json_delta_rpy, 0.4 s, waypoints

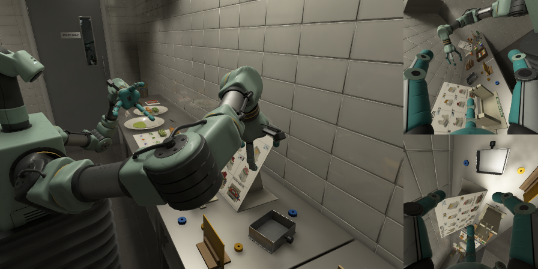R 549 -382 300, 47 14 -87, -79 50 -35, 95, tips 0 -60 147, 46 27 147, -46 27 147. L 397 61 374, -13 -99 -11, -96 15 -22, 142, tips 0 82 147, 71 -41 147, -71 -41 147. Base. Camera 9 -805 618, 58 73 -37, 78 -63 -2

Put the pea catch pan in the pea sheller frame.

{"right": {"position": {"x": 15.5, "y": -32.4, "z": -49.6}, "rotation": {"roll": 6.6, "pitch": 7.3, "yaw": -12.1}, "grip": 0.44, "thumb": {"thumb_x": 0.0, "thumb_y": 13.8, "thumb_z": 0.0}, "index": {"index_x": -16.5, "index_y": -9.5, "index_z": 0.0}, "middle": {"middle_x": 16.6, "middle_y": -9.5, "middle_z": 0.0}}, "left": {"position": {"x": -0.1, "y": 0.1, "z": 0.0}, "rotation": {"roll": -0.1, "pitch": -0.1, "yaw": 0.0}}, "base": {"forward": 0.0, "left": 0.2, "turn_left": 0.0}}
